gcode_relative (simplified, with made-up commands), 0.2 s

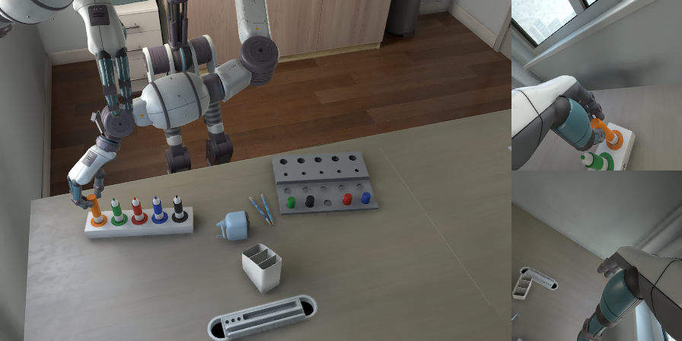R 731 -338 1367, 0 0 -100, 99 -17 0, 119, tips 21 -14 152, 30 130 154, 6 130 155. L 533 -467 890, 2 -7 -100, -48 87 -7, 15, tips 21 -39 153, 34 -73 154, 9 -75 154. Camera 1579 -429 1932, -64 30 -70, 41 91 1

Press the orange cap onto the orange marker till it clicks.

T2 G91 G1 X0.0 Y0.0 Z-8.6 A0.0 B0.0 C0.0 S0.0
